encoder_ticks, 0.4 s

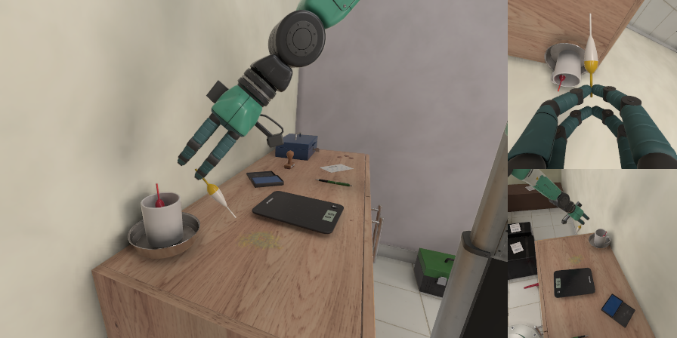R joints 53 55 84 -5 0 -82, 493 -584 211, 39 -52 -76, 83 56 4, 0, tips 18 -8 147, 18 6 148, -18 5 147, -18 -7 146. Torso joints 966. Camera 771 -276 337, -79 -53 -31, -56 83 1
2657,2676,3008,1991,2048,1116,0,18,-8,147,18,6,148,-18,5,147,-18,-7,146,966

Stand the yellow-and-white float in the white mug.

2690,2716,2990,1921,1831,1062,0,18,-3,145,18,-2,144,-18,-2,144,-18,-1,144,966
